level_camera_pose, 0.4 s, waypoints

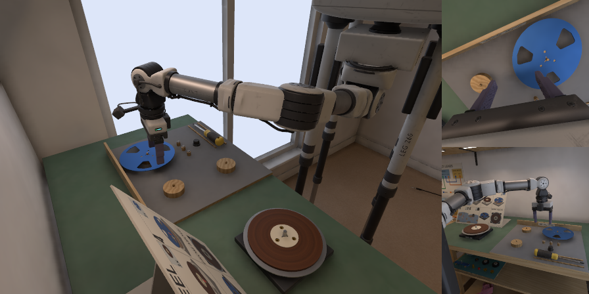R -198 429 638, -7 100 2, -45 -5 89, 80. Camera 520, -1 55 84, 100 1 0
R451607410493600502455495589080

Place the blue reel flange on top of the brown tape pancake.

R433612424501600500444500583080
